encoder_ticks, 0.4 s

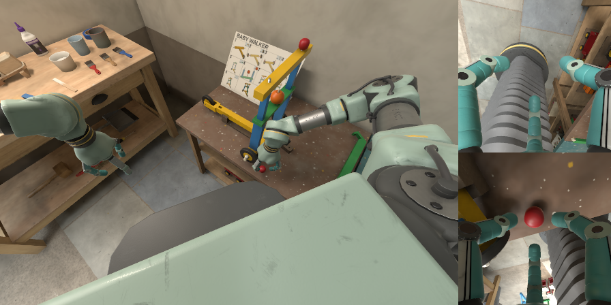R joints 68 56 -114 115 -142 70 71, 352 -297 59, 0 0 -100, -94 34 0, 50, tips 0 -33 146, 29 16 147, -28 16 147. L joints 105 41 -125 113 112 -74 -111, 453 218 241, 0 0 -100, 94 -33 0, 70, tips 0 43 147, 37 -21 146, -36 -21 147. Torso joints 481. Base. Camera 89 -25 741, 48 -19 -86, -37 -93 0
2824,2689,756,3354,434,2841,2852,50,0,-33,146,29,16,147,-28,16,147,3243,2512,627,3330,3320,1210,786,70,0,43,147,37,-21,146,-36,-21,147,481,0,0,2048

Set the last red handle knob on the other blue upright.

2772,2661,764,3292,423,2797,2860,49,0,-33,146,29,16,147,-28,16,147,3243,2513,626,3330,3320,1210,786,70,0,44,147,37,-21,146,-37,-21,147,481,0,0,2048
